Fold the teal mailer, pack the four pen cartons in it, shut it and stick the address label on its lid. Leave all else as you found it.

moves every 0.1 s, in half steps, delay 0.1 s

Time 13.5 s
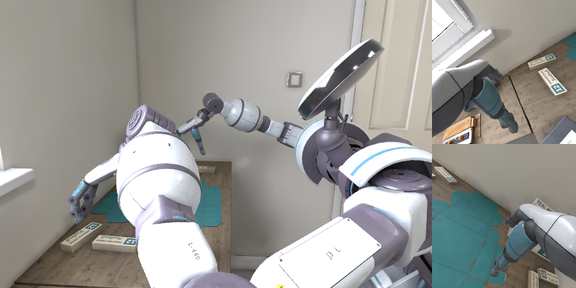C514 R465594581500600500400500501119t521486652i530630654m506630655e592580616 L434590416500600499600500498119t522514652i530370654m506370654e501577316

hold
R500496500 L500496500
R500486500e500490500 L500486500e498514511
R500470500e501476499 L501470501e496516519
R500458500e503458500 L501458501e496504521
R503450500e504446501 L501450499499500501500e498492520
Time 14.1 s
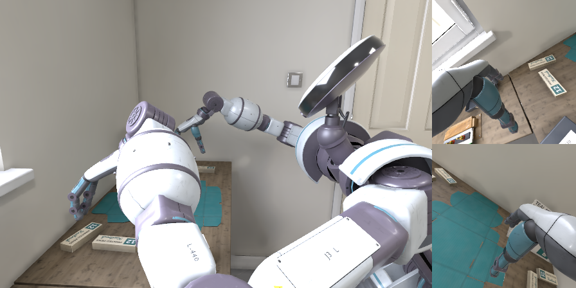C514 R465591581500600500400500501119t521486652i530630654m506630655e592578616 L434587416500600500600500498119t522514652i530370654m506370654e501579318

R503442500e504436501 L500442500e496486521
R500440500500500503500e506434503 L500442500e498478520
R499450499e507440501 L500450500e499476516
R500460500500500500500e504448501 L500458500e502476513
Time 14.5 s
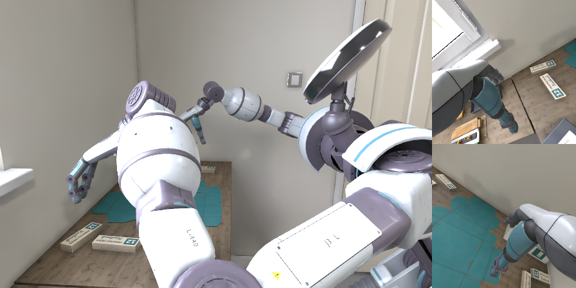C514 R465580581500600500400500501119t521486652i530630654m506630655e593565616 L435576416499600499600501498119t522514652i530370654m506370654e500576322

R500456500e503444500 L500456500e502474513
R499452501e504440501 L499454501e502470513
R500452500e506438500 L500452500e502470513
R500452500e507436501 L500452500e502470513
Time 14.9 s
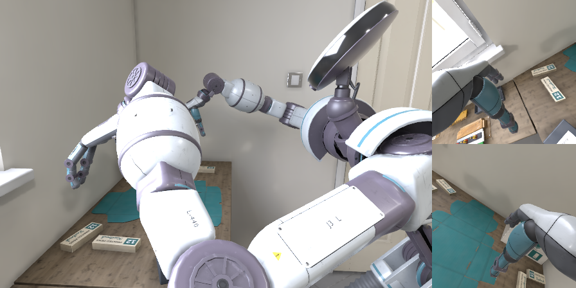C514 R465571581500600500400500501119t521486652i530630654m506630655e593554616 L435566416499600499600501498119t522514652i530370654m506370654e500570325

R500454500e507436501 L500452500e503470511
R500450500e508430500 L500452500e502468513
R499452499e508430500 L500454500e502470513
R500456500e508432500 L500458500e503472514
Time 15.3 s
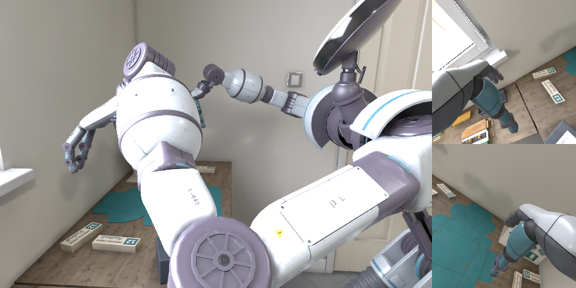C514 R465561581500600500400500501119t521486652i530630654m506630655e595540616 L435556416499600499600501498119t522514652i530370654m506370654e501564327

R500458500e511426500 L499460501e506476514
R500466500e511420500 L500464500e508478515
R499478499e510426498 L500474500e509486514
Re504452498 Le505504515
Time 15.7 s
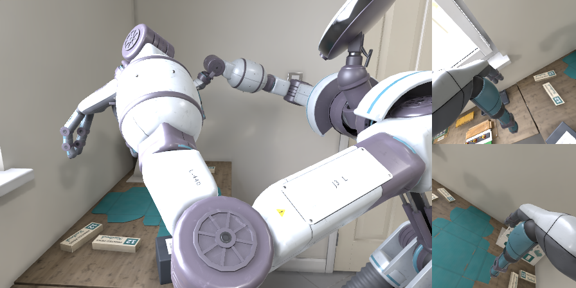C514 R465552581500600500400500502119t521486652i530630654m506630655e597525616 L435548416499600499600501498119t522514652i530370654m506370654e502558330

R497500500 L497502500
hold
R499496501500500500500 L499496501500500500500
hold
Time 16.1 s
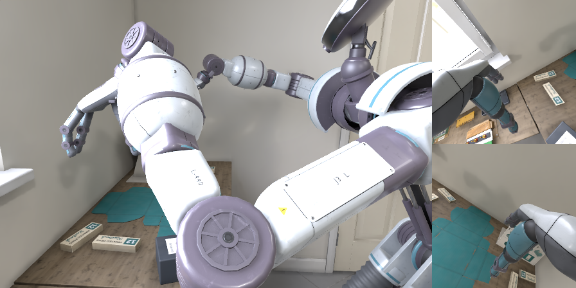C514 R465552581500600500400500502119t521486652i530630654m506630655e598519616 L434548416499600499600501499119t522514652i530370654m506370654e502560332

hold
R489508479499498504500 L492494509502508504500e501488493
R476520458497494509500 L482490522505518510500e505478483
R465534432495490514500 L474488530506530517500e509486478
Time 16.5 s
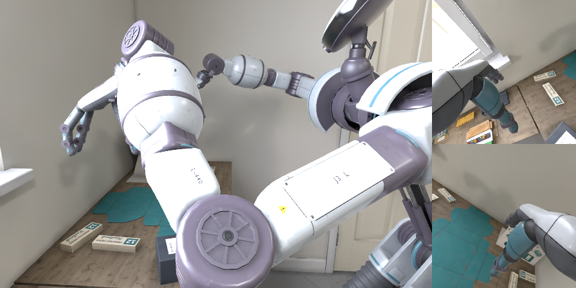C514 R464552580499600500400499501119t521486652i530630654m506630655e598517616 L434547417499600500600501497119t522514652i530370654m506370654e502559332

R458542414494486521500 L473488529508538521500
R452550402491482527500 L473488532511544524500e517532488
R450548401490478531500 L473486532512544525500e517544497
R455548411490478531500 L475490529511540524500
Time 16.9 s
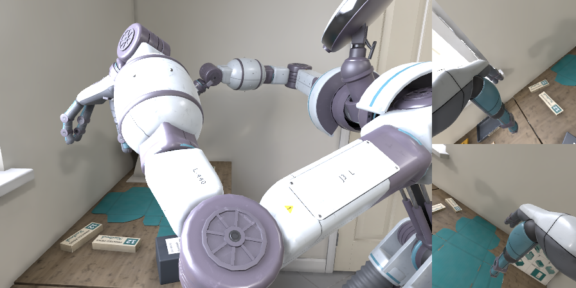C514 R454561561485599495402484491119t521486652i530630654m506630654e592505614 L428544424485599507594517469119t522514652i530370654m506370654e505561329

R459542423490480531500 L478490526509534520500
R465536432490482529500e464498494 L479490522506528517500
R473530441491486524500e469498495 L485492516506520511500
R477524451493488519500e470506497 L489494512504512507500
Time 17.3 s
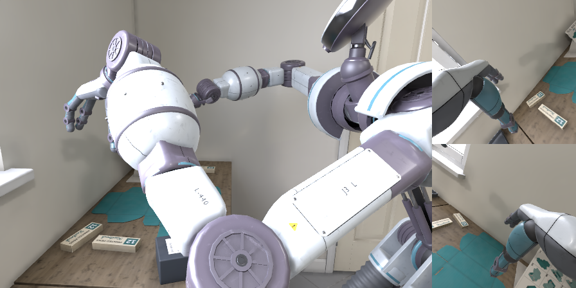C514 R447568548469594487408467481119t521486652i530630654m506630654e587504613 L423542429476596515583528452119t522514652i530370654m506370654e506564329

R482522458495488517500e477520501 L492496509503508506500
R482522461493488516500e475532501 L492496512503508506500
R482522464493490516500e475540501 L493498510502508504500
R482518467495492514500e477536501
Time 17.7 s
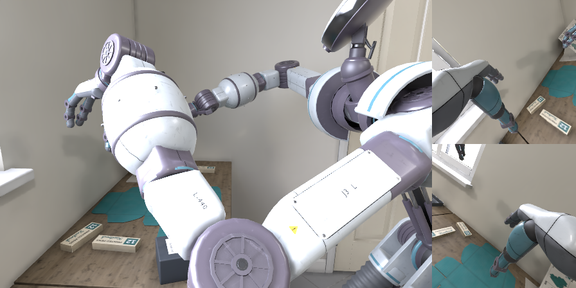C514 R442573538459589481414455475119t521486652i530630654m506630654e581506613 L421542431473594519578533446119t522514652i530370654m506370654e506566329

R484516471496492513500e480536501 L499500501
R485514472496492513500e484536502
R486514474495492511500
R486516474495492511500
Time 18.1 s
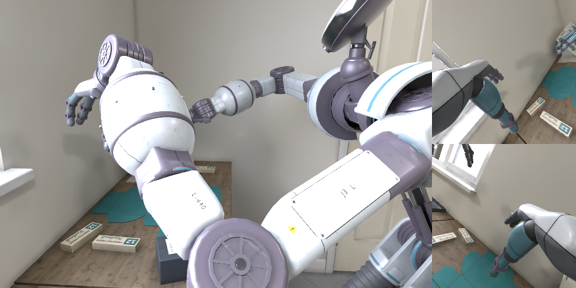C514 R438576531452584475421446471119t521486652i530630654m506630654e576515613 L420541432473594520576534445119t522514652i530370654m506370654e506566330

R486514474496494510500
R486516474498494511500e483540498 Le501500499
R485514469496492513500e480538495
R483516468496492513500
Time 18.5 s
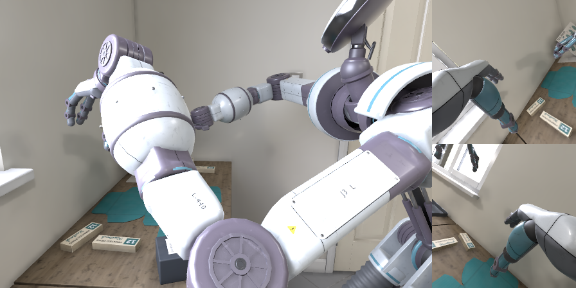C514 R435579526448581471425441469119t521486652i530630654m506630654e573521612 L420541432473594520576534445119t522514652i530370654m506370654e506566330

R483516468496492510500
R482516469496494510500e479544494
R482516469496494510500e477538492
R482518467496494513500e467524488
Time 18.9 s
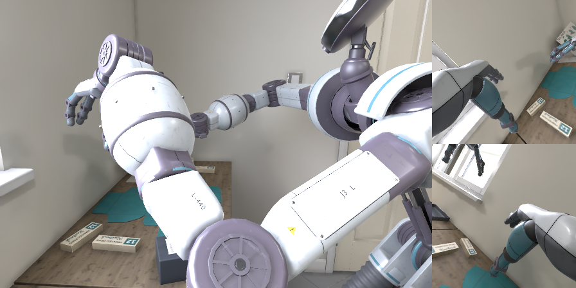C514 R432582519444576467432435467119t521486652i530630654m506630654e569529611 L420541432473594520576534445119t522514652i530370654m506370654e506566330

R479522458496492513500e459512486
R474528446495490514500e441510478
R469528443496490516500e437510474 L497498500501500501500
R471532443496490513500e434506471
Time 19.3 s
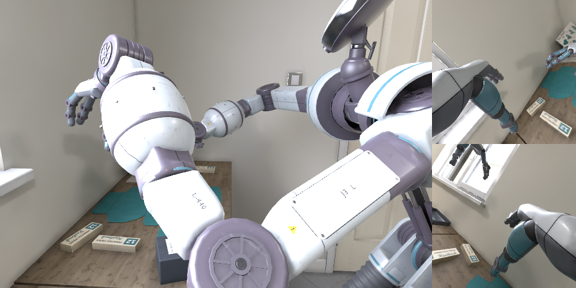C514 R426587509439569461440428465119t521486652i530630654m506630654e557533607 L421541432472594520576534445119t522514652i530370654m506370654e506566330

R474524451496492510500e441502472
R483516468497496506500e458498480
R493506487e481498491
Re500502500
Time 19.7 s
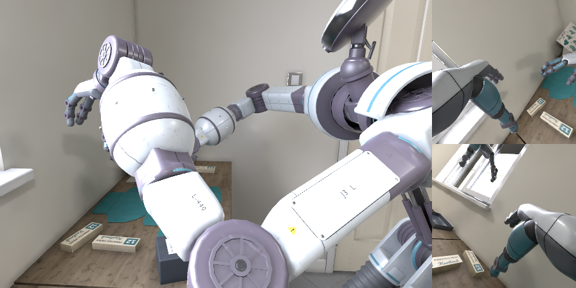C514 R422591501437564456447423464119t521486652i530630654m506630654e548533603 L420541432472594520576534445119t522514652i530370654m506370654e506566330

hold
R501500501
hold
hold
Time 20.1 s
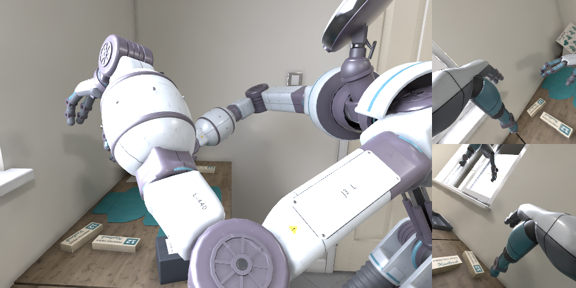C514 R422591501437564457447423464119t521486652i530630654m506630654e549534603 L420541433472594520576534445119t522514652i530370654m506370654e506566330

hold
B498498500
B495495500
B490490501
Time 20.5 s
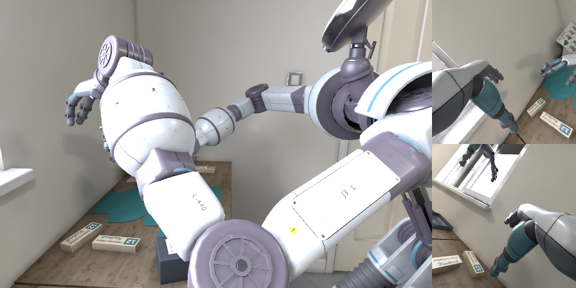C514 R422592501437565457446424464119t521486652i530630654m506630654e549534603 L420541432472594520576534445119t522514652i530370654m506370654e507566330

B485485502
B480480502
B476476502
B473473502
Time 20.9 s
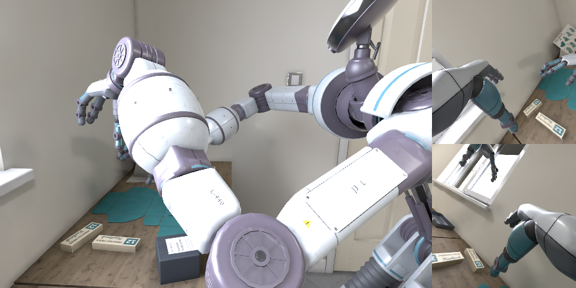C514 R428592506437565456447424464119t521486652i530630654m506630654e554534608 L427541438472594520576534445119t522514652i530370654m506370654e512566335

B470469503
B466466503
B464464504
B462462504
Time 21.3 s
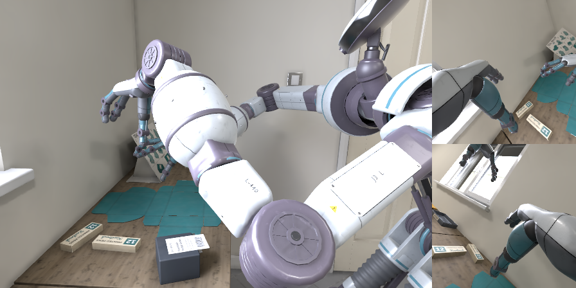C514 R442592519438564456447424463119t521486652i530630654m506630654e568534623 L442541450472594520577534446119t522514652i530370654m506370654e529566349

B461460504
B459459504
B459459504
B459459504
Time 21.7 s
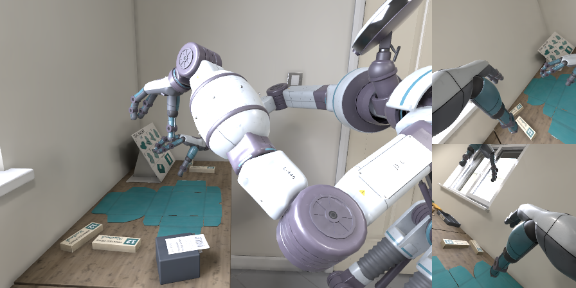C514 R456592531438564455447424463119t521486652i530630654m506630654e579534634 L456541463472594520577534447119t522514652i530370654m506370654e542566360

B460460503
B462462503
B464464503
B466466504
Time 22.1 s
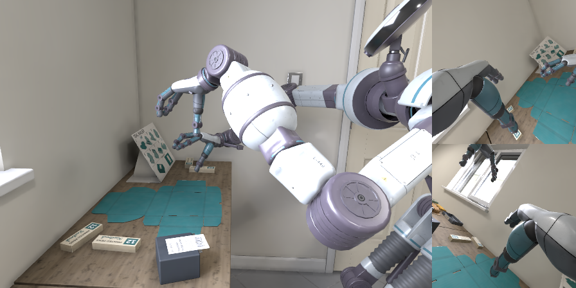C514 R472591546438564455448423462119t521486652i530630654m506630654e593534650 L472541477471594519578535448119t522514652i530370654m506370654e560566376

B469469503
B473472503
B477476502
B480480502
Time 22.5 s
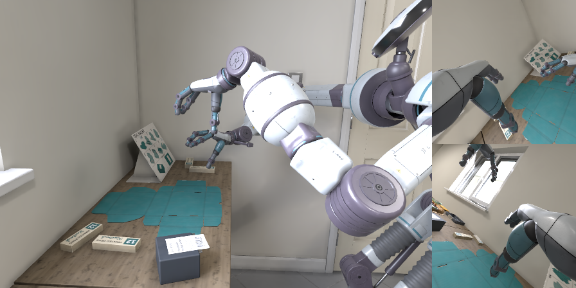C514 R483591556439564454448423462119t521486652i530630654m506630654e604534662 L485541488471594519578535448119t522514652i530370654m506370654e573566388

B485485501
B489490501
B494495501
hold
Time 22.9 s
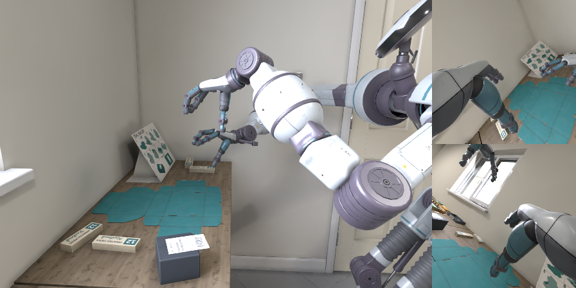C514 R489591561439564454448423462119t521486652i530630654m506630654e610534669 L490541493471594519579534449119t522514652i530370654m506370654e580566394

hold
hold
L500500500
hold
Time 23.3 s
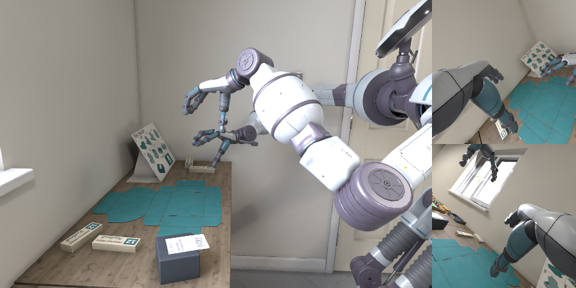C514 R488592561439564454448424462119t521486652i530630654m506630654e610534669 L490541492471594519579534449119t522514652i530370654m506370654e581566394

hold
hold
hold
hold
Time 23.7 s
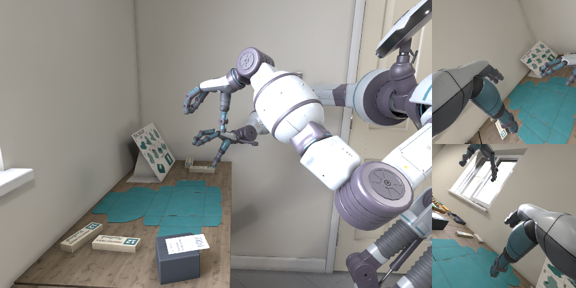C514 R489591561439564454448423462119t521486652i530630654m506630654e611534669 L490541493471594519579534449119t522514652i530370654m506370654e581566394

B500504500
B501510500
B501518500
B502525500
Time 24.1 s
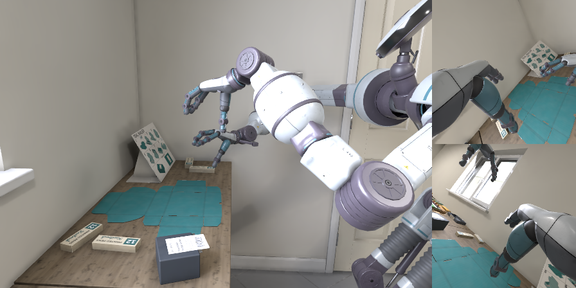C514 R489592560439564454448423462119t521486652i530630654m506630654e610534667 L490541491471594519579534449119t522514652i530370654m506370654e581566393

B502531500
B502535500
B502536500
B502535500
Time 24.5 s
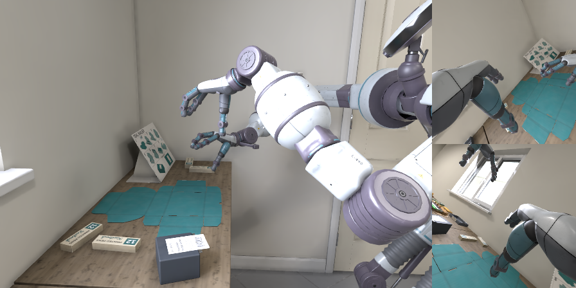C514 R488592546439564454448424462119t521486652i530630654m506630654e610534656 L490541478471594519579534449119t522514652i530370654m506370654e580566381

B502532500
B502528500
B502522500
B501515500
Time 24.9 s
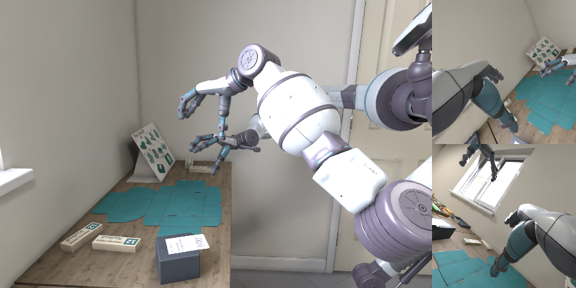C514 R488591532439565454448424461119t521486652i530630654m506630654e609534640 L489541464471594519579535449119t522514652i530370654m506370654e580566366

B501507500
hold
hold
hold
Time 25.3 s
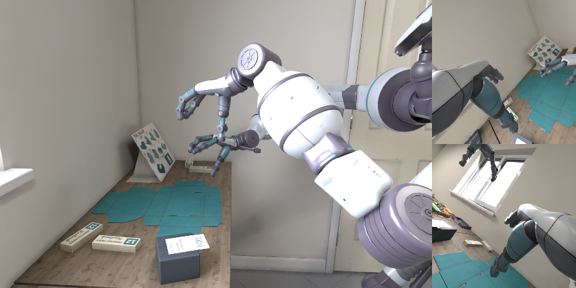C514 R487592531439564454448424462119t521486652i530630654m506630654e609534639 L489541462471594519579534449119t522514652i530370654m506370654e580566364

hold
hold
hold
hold
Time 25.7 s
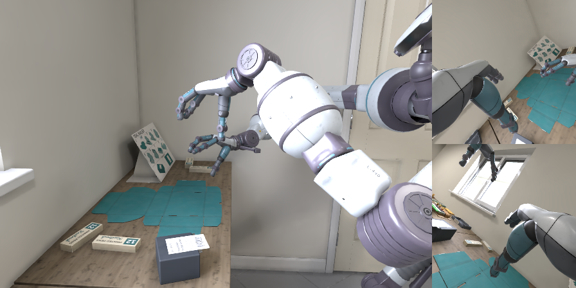C514 R487591531439564454448424462119t521486652i530630654m506630654e609534639 L489541462471594519579534449119t522514652i530370654m506370654e580566364

hold
hold
hold
R500500503
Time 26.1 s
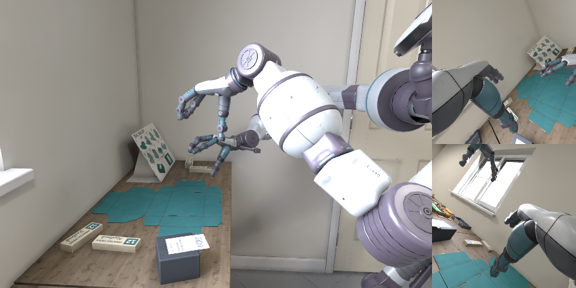C514 R487592531439564454448423462119t521486652i530630654m506630654e609534639 L489541462471594519579534449119t522514652i530370654m506370654e580566364

R500502508503502500500
R499502513504502498500
R500502514504502498500
R499502518507504498500
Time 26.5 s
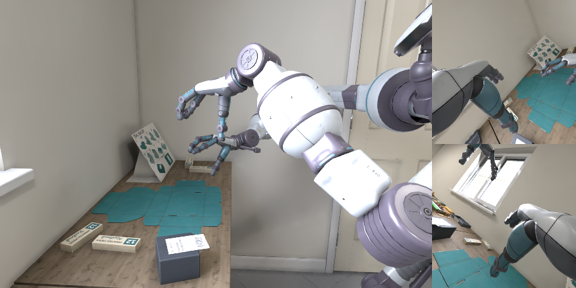C514 R487592533439566455447425461119t521486652i530630654m506630654e610533639 L489541462471594519579534449119t522514652i530370654m506370654e580566364

R501504523507504498500e509484505
R501502525508504497500e510478507
R502504530508504497500e509478505
R504506531510506495500e514482508
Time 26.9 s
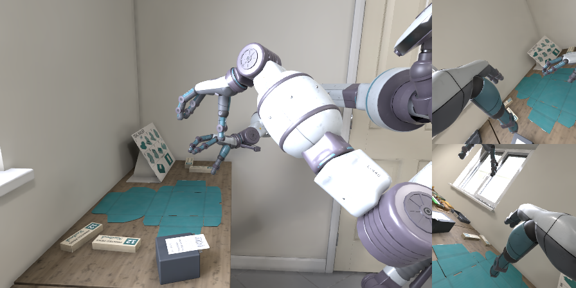C514 R487593537439569461445427458119t521486652i530630654m506630654e611530640 L489541462471594519579534449119t522514652i530370654m506370654e580566364

R504506534511506497500e514478508
R505504538511506497500e519480509
R507508542513506495500e519480509
R508504544511506494500
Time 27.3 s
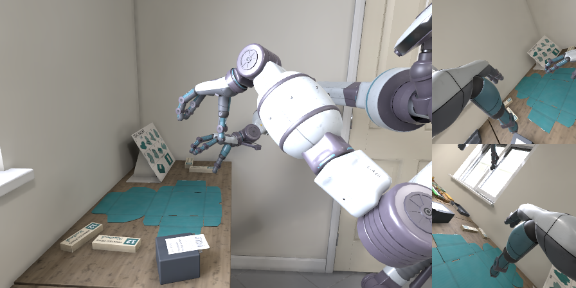C514 R488594545439573468442432455119t521486652i530630654m506630654e614527642 L489541462471594519579534449119t522514652i530370654m506370654e580566364

R513510545513506493500
R513508548513506493500
R516508548513506493500
R520510549513504493500
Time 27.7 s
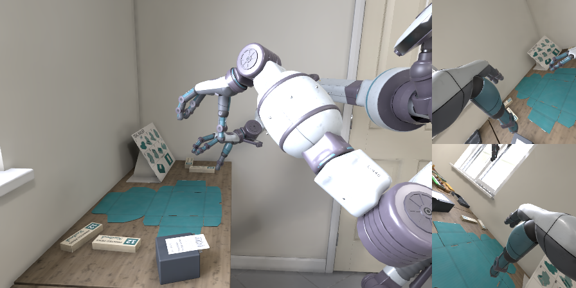C514 R491596556442578478437439452119t521486652i530630654m506630654e620521644 L489541462471594519579534449119t522514652i530370654m506370654e580566364

R521508547513504493500e532484513
R524510547511504491500e533488515
R528510546508504491500e533484512 Le500502500
R530510544508502491500e534484510
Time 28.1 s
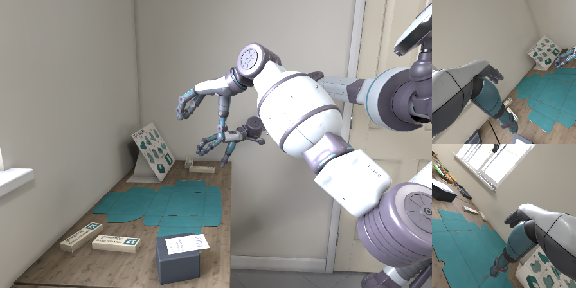C514 R496598565445582485433446450119t521486652i530630654m506630654e625519646 L489541462471594519579534449119t522514652i530370654m506370654e580566364

R531510540508500491500e534486510
R534508537507500490500e536486509
R535510533505500491500e533490509
R536512531503500491500e537496510
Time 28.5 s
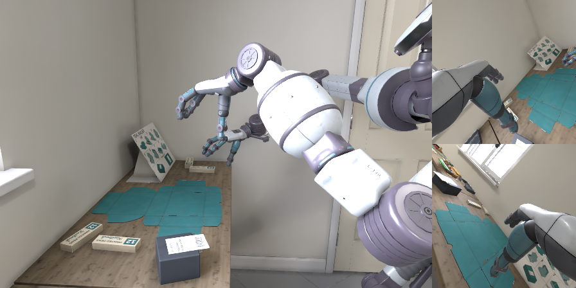C514 R503600573450586489430452448119t521486652i530630654m506630654e633516649 L489541462471594519579534449119t522514652i530370654m506370654e580566364

R535506524501498493500e536494509
R537510519500496492500e537498510
R539508512500496494500
R537506507497494494500
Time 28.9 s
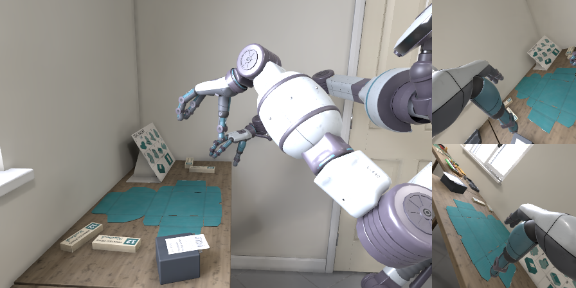C514 R510602577454588488428456446119t521486652i530630654m506630654e640516651 L489541462471594519579534449119t522514652i530370654m506370654e580567364

R540506499496492496500
R539506490491488497500
R536504482490486499500e527516506
R532500481487486502500e524518504
